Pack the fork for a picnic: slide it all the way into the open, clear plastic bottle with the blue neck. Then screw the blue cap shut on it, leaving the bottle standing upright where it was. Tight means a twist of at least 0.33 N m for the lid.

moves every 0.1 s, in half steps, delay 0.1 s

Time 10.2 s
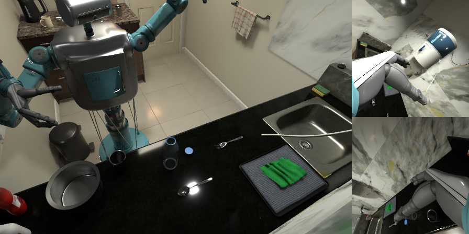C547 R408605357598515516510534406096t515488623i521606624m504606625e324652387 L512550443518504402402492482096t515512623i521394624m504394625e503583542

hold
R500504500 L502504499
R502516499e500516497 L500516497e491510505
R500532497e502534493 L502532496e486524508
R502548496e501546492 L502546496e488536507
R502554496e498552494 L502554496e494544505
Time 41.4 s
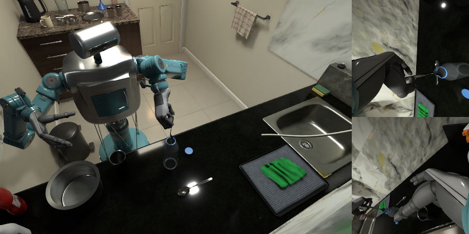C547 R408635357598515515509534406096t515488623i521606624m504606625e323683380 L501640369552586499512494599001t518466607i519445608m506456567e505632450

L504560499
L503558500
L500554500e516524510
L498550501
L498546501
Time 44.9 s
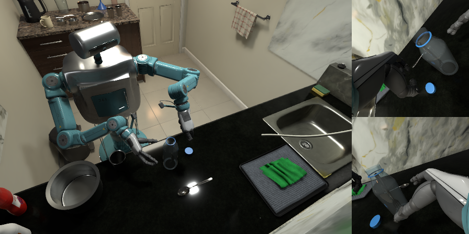C547 R481689369586550505506500400096t515488623i521606624m504606625e372698389 L518682386508600502457502590014t518474607i517433608m506456574e525658473

L523570507498488510500
L515546503497492505500
L507522502
L501508502500498500500
L500500500
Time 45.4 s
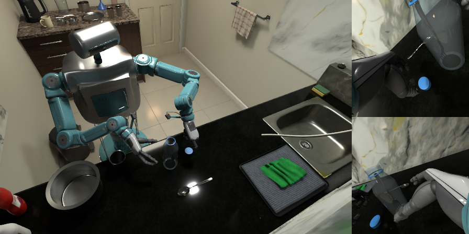C547 R481689369586550505506500400096t515488623i521606624m504606625e372698389 L523699387500600500448500586014t518474607i517433608m506456574e526666478

hold
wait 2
Lt500500501i500499502m500500501
Lt500506509i499491511m500499509
Lt500519516i501477517m499486534
Lt499530515i503468513m499463546
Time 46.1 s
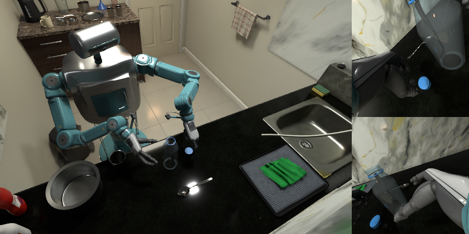C547 R481689369586550505506500400096t515488623i521606624m504606625e372698389 L523699387501600500448500585017t518475610i517429612m506456577e526666478

Lt501528507i506475504m501443537
Lt499519500i504490500m501458516
Lt498509499i504496499m501476502
Lt498504499m501488499
hold
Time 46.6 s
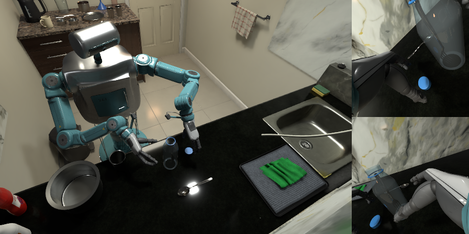C547 R481689369586550505506500400096t515488623i521606624m504606625e372698389 L523699387501600500448500585096t517511623i522397625m506401626e526666478

hold
R513504500 L500514500t499492501i500506501m500508500
R530510502500502500500 L500530500t499487501i500512501m500512500
R550514501e538490513 L503550500498500501500t500487501i500512500m500512500
R561516502e547482514 L501560502i500511500m500511500
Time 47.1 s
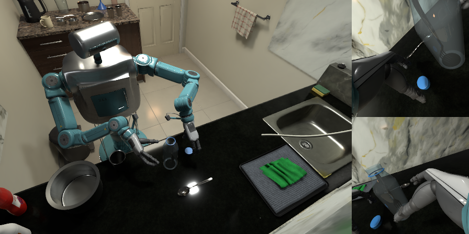C547 R483690369586550505506500400096t515488623i521606624m504606625e374697390 L523702387501600500448500585089t515506624i524402626m507401625e526667479

R564514503e548470508 L500556500i500505500m500505500
R559514503e542460502 L499544498i500504500m500505500
R551508503e536456497 L500530500t500500499i500501500m500501500
R540504501e530462499 L500518500t500496500i500505500m500506499
R527502501e520472499 L500508500t500499500i500501500m500501500
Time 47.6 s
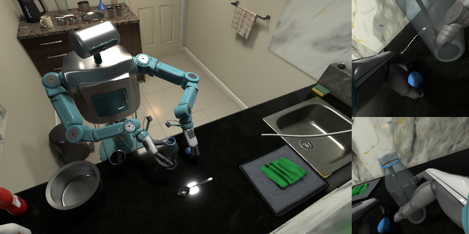C547 R499694369586550505505500400096t515488623i521606624m504606625e386689392 L523714387500600500448500585069t515496625i524412625m507412625e525672480

R516500500e512480498 Lt500496500i500502500m500502500
Re506490498 Lt500499500i500498500m500498501
hold
R500500500 Lm500499500
hold
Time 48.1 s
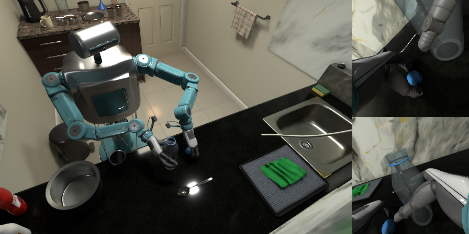C547 R503694370586550505505500400096t515488623i521606624m504606625e389685392 L523715387500600500448500585065t516493625i524413625m507413626e525672480

Rt500502501i500498501m500497500 Lt500499500i500503500m500503500
Rt500505501i500495501m500495500 Lt500497500i500505500m500505500
Rt500504501m500495500 L500498500t500496500i500505500m500505500
Rt500506501i500494500m500495500 Li500505500m500505500
Rt500506500i500495500m500495500 L500500500t499497500i500505500m500505500
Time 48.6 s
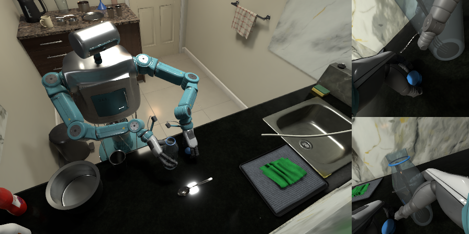C547 R503694370586550505505500400094t515492624i521601625m504602625e389685392 L523715387500600500448500585058t516491625i524417625m507417625e525672480

Ri500495500m500495500 L500502500t499497500i500505500m500505500
Rt500504500i500495500m500495500 Lt500497500i500505500m500505500
Rt500505500i500495500m500495500 Lt500496500i500505500m500505500
Rt500505500i500495500m500495500 Lt500496500i500505500m500505500
Rt500505500i500495500m500495500 Lt500496500i500505500m500505500
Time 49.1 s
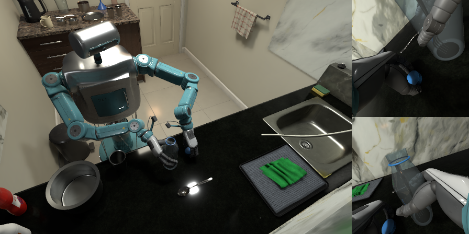C547 R503694370586550505505500400078t515500624i521592625m504594625e389685392 L523715387500600500448500585046t515486625i524425625m506425625e525672480

Rt500505500i500495500m500495500 Lt500495500i500505500m500505500
Rt500505500i500495500m500495500 Lt500495500i500505500m500505500
Rt500505500i500495500m500495500 Lt500498500i500501500m500501500
Rt500504500i500495500m500495500 Lt501488498i499504499m500505498
Rt500504500i500495500m500495500 Lt502477495i499509497m500509496
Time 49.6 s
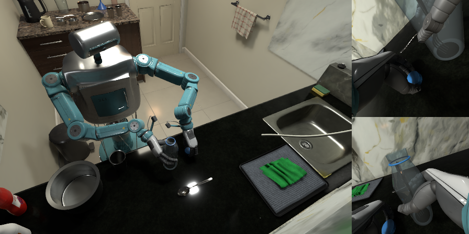C547 R503694370586550505505500400063t515508624i521584625m504586625e389685392 L523715387500600500448500585038t515484625i524430626m506430626e525672480

Rt500499500i500495500m499500500 L500492500t502471492i499513496m499513495
Rt500499500i500495500m500501500 L500478500500498500500
Rt500506500i500498500m500498500 L499452498500490500500t502472492i498515496m499515495
Rt501518499i500493499m500494499 L496426498500482500500
Rt501528496i500486498m500490498 L493398495500470500500e495458463
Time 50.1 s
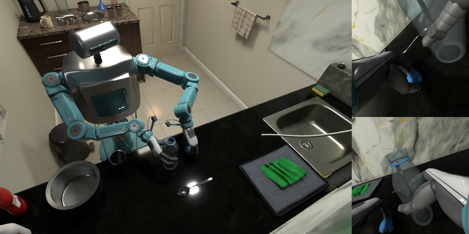C547 R503694370586550505505500400059t515507624i521578625m504585625e389685392 L523712387500600500446500584035t516480624i524430625m506430625e525671479

Rt502528495i500484497m500490498 L491382492501460502500e490446449
Rt501527495i499482497m500488498 L488372489500452500500e480440434
L486370489502448499500e469434427
L482370487502442499500e457420421
Rt502526495 L475374484500440500500e446398423
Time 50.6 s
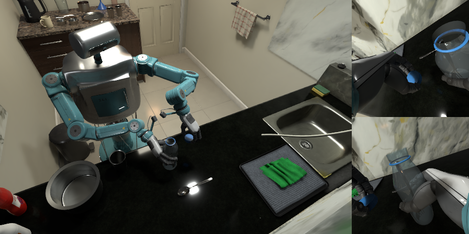C547 R503694370586550505505500400050t515514624i521576625m504582625e389685392 L521680385500600500419500558035t516481624i524431625m506431625e521657465

L463392473500442500500e432390432
L450416463502446499500e412392429
L434452450502454499500e401420428
Re500500500 L425484445499462498500t501472492e395450430
L437508453499474498500e415476448
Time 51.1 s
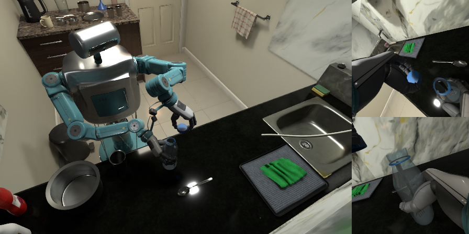C547 R503694370586550504505500400050t515514624i521576625m504582625e389685392 L509655377500600500401500511035t516481624i524431625m506431625e501631446

L458520467500484500500e441492468
L482522484e476502486
L493516495e496498498
L500510500
hold
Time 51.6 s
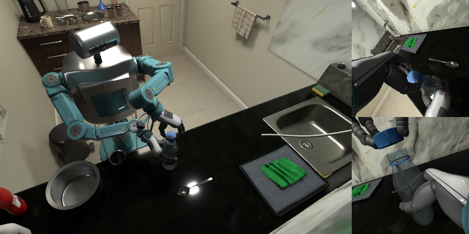C547 R503694370586550505505500400050t515514624i521576625m504582625e389685392 L499658369500600500400500497035t515481624i524431625m506431625e488628438

hold
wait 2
L500500500
L500502500
L500504500
L499506498
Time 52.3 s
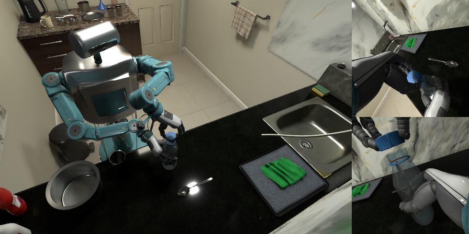C547 R503694370586550505505500400050t515514624i521576625m504582625e389685392 L499659369500600500400500498035t515481624i524431625m506431625e488628438

L499506498e498492504
L499506498
L500504497
L502506499500496500500
L501506502500490500500
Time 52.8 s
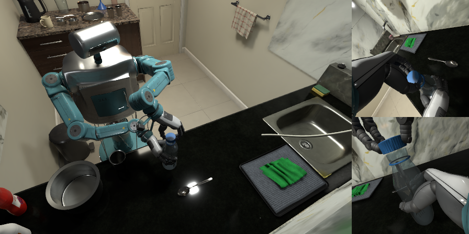C547 R503694370586550505505500400050t515514624i521576625m504582625e389685392 L499660369500600500400500498035t515481624i524431625m506431625e488627439

L500504503500488500500
L498502501500486500500t500472492
L497502500500486500500
L499502498500486500500
L500502497500486500500
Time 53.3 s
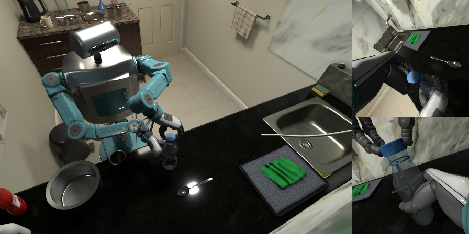C547 R503694370586550505505500400050t515514624i521576625m504582625e389685392 L499661369500600500401500487035t514481624i524431625m506431625e485629437

L502500499500486500500
L500500500499486498500
L501502502499486498500
L500502500500488500500
L500500500
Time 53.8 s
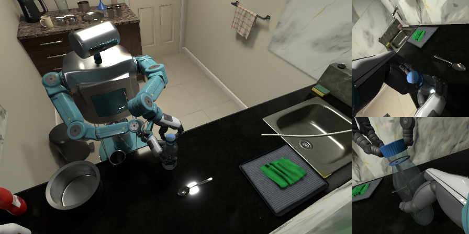C547 R503694370586550505505500400050t515514624i521576625m504582625e389685392 L499662369500600499403500474035t513481624i524431625m506431625e480630434

Lt503472492
hold
hold
L500502500t504468491i497516496m500517494
L500504500t504467490i497517495m500517493
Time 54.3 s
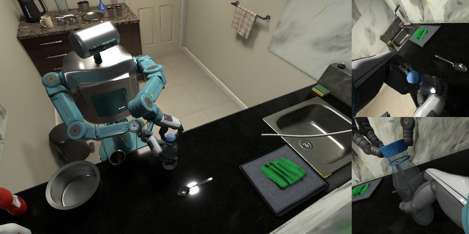C547 R503694370586550505505500400050t515514624i521576625m504582625e389685392 L499662369500600500404500471035t514481624i524431625m506431625e479630433

L500508500
L500508500
L500506500
L500504500500502500500
L500502500500516500500
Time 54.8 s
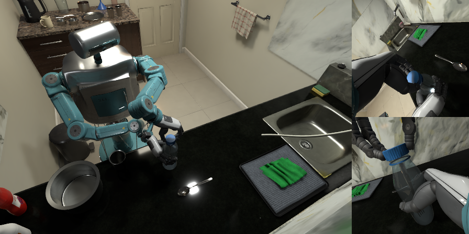C547 R503694370586550505505500400050t515514624i521576625m504582625e389685392 L499663369500600500404500472035t515481624i523431625m506431625e480631433

Re500500500 L502502499500532500500e543486524
L502502499500552500500
Rt501526495 L499502498500568500500
L499502498500576500500
L500502500500576500500
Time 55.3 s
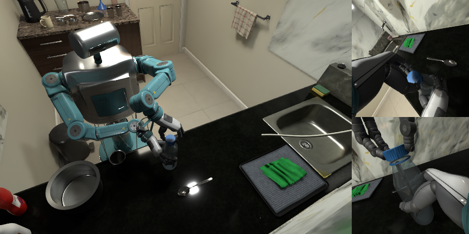C547 R503694370587550504505500400050t515514624i520576625m504582625e389685392 L499663369500600500400500507034t516481624i523431625m506431625e492628441

L499502498501576502500e560502552
L499502498501576502500
L499502498500576500500
L500502500500576500500
L500502500500576500500t501467490m500516494e537520537
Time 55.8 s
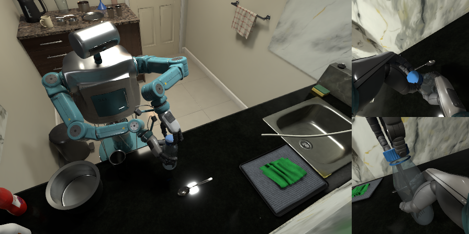C547 R503694370587550504505500400050t515514624i520576625m504582625e389685392 L499664369500600500428500569034t516481624i523431625m506431625e507630453

L500502500500576500500
L497502500500576500500
L500502500502576499500
L500502500502576499500
L498504501500576500500
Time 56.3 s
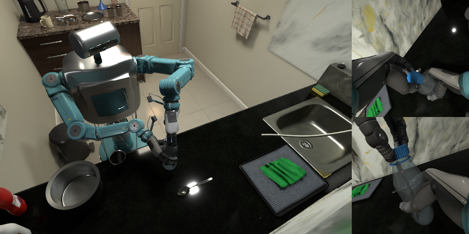C547 R503694370587550504505500400050t515514624i520576625m504582625e389685392 L498664369501600500489500599034t515481624i523431625m506431625e515636460

L498504501500576500500
L500504500502578499500e481512469
L500504500502578499500
L500502503502574499500
L500502503502562499500
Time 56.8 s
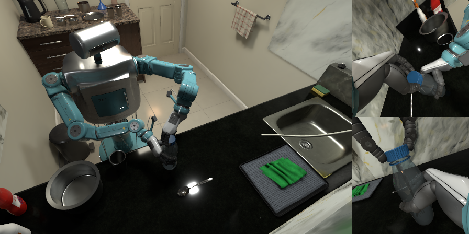C547 R503694370587550504505500400050t515514624i520576625m504582625e389685392 L498664369500600499556501583034t515481624i523431625m506431625e512641454

L498504501502546499500
L500502500500524497500t500467490
hold
hold
L500502500502500499500
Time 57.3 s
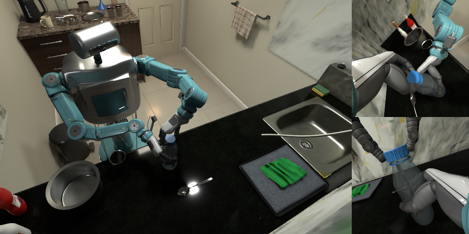C547 R503694370587550504505500400050t515514624i520576625m504582625e389685392 L498664369500600499580501560034t515481624i523431625m506431625e504640445

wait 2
Lt501474494i499513497m500512496
Lt500491499i500504499m500504499
Lt500501500i500499500m500499500
L501502502502498499500t500501500m500499500
L502502499502482499500t500501500i499498500m500498500
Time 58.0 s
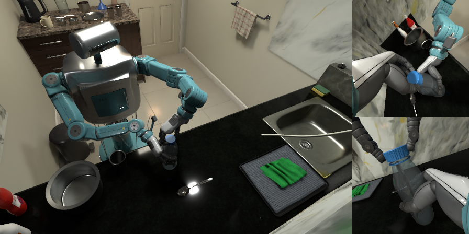C547 R503694370587550504505500400050t515514624i520576625m504582625e389685392 L498664369500600499580500560037t514483625i523430625m506430625e504640445

L502502499500462500500t500501500i499498500m500498500
L503502500500438500500t500504500i500494500m500494500e552504558
L502500499500422500500t501505500i501491500m500492500
L500498500498414501500t501502500i501494500
L499498498498410501500m501497500
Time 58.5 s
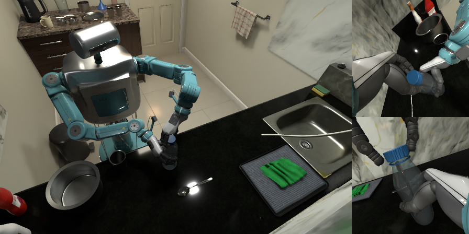C547 R503694370586550505505500400049t515514624i520576625m504582625e389685392 L498664369501600501549499587048t514487625i523423625m506423625e513640455

L500498500498410501500t500499500
L500498500498414501500t500499500e495466507
L502500499498428501500
L502498499498448501500
L500500500500472500500
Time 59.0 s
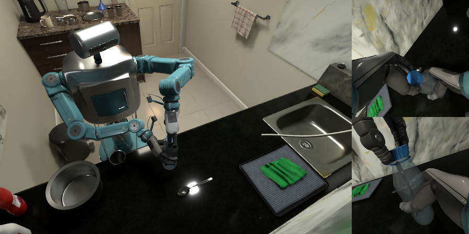C547 R503694370587550505505500400049t515514624i520576625m504582625e389685392 L499664369501600500476500597051t515487625i524421625m507421625e514634460

L500500500500490500500
hold
hold
L500498500t500495500i500505500m500505500
hold
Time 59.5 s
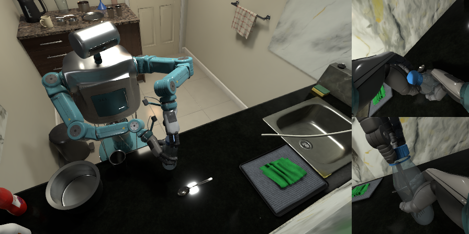C547 R503694370587550505505500400049t515514624i521576625m504582625e389685392 L499664369501600500463501593050t515486625i524421625m507421625e513633459

Lt500495500i500505500m500505500
L500502500t500495500i500505500m500505500
Lt500501500i500505500m500505500
L500502500i500505500m500505500
Lt500492499i500502500m500502499
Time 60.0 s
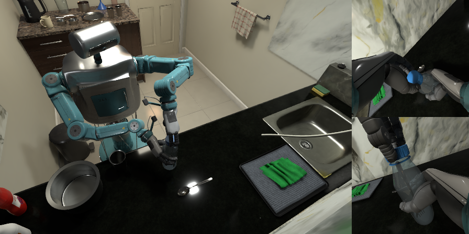C547 R503694370586550505505500400049t515514624i521576625m504582625e389685392 L499664369501600500464501593039t515483625i524429625m507429626e513633459

Lt502478495i499506498m499506497
Lt503467490i498512496m499512495
L500500500500502500500t503467490i498515496m499514495
L500500500500512500500t503468490i498517496m500516495
L500500500500526500500
